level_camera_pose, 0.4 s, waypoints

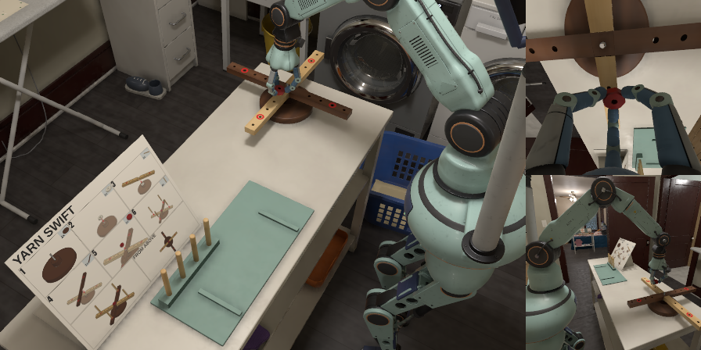R 51 1050 1257, -6 100 -3, 40 0 -92, 28, tips 0 -20 146, 19 11 146, -21 12 146. Base. Camera 1182, 0 76 65, 100 0 0
R513763564494600497540500408028t500500500i500500500m500500500 B500500500

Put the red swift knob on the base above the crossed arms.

R519763580504599490545489411013t500515493i480491490m520490490
